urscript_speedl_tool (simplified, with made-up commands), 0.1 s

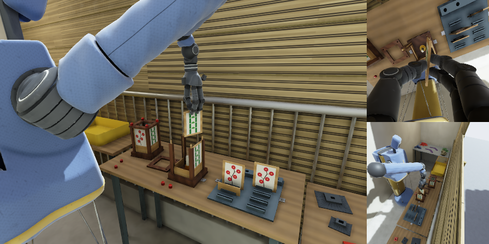R 36 247 938, 2 100 -4, 53 -4 -85, 0, tips 0 -11 176, 15 11 178, -15 11 178. Base. Camera 595, -1 31 95, 100 4 0

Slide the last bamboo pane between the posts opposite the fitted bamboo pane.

speedl(in_tool([-0.072, -0.111, -0.005, 0.03, 0.02, -0.68]), a=5)
rq_move(255)
set_thumb([0.000, 0.000, 0.000])
set_index([0.000, 0.000, 0.000])
set_middle([0.000, 0.000, 0.000])
set_base([0.000, 0.000, 0.00])
